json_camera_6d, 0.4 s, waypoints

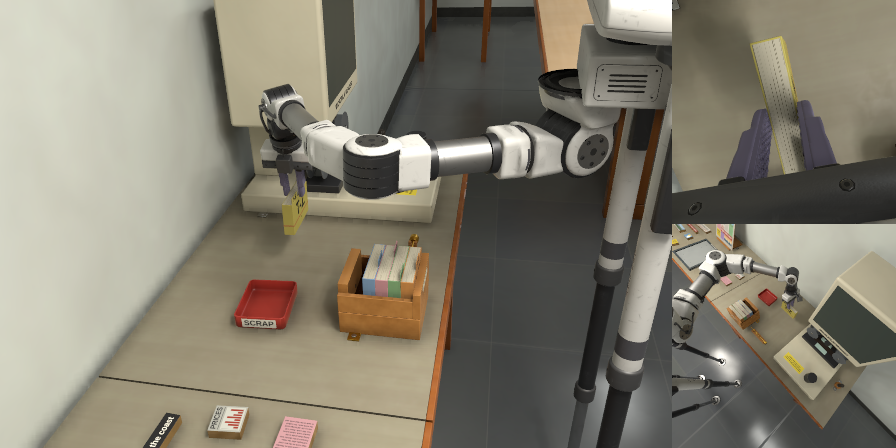R -94 -77 1467, 8 76 64, 98 7 -20, 24. Base. Camera 821, -6 -87 -50
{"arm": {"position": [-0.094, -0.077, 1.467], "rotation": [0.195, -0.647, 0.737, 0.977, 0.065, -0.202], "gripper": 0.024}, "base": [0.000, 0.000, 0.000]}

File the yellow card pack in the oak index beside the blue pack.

{"arm": {"position": [-0.046, -0.055, 1.382], "rotation": [0.188, -0.661, 0.726, 0.978, 0.060, -0.199], "gripper": 0.000}, "base": [0.000, 0.000, 0.000]}
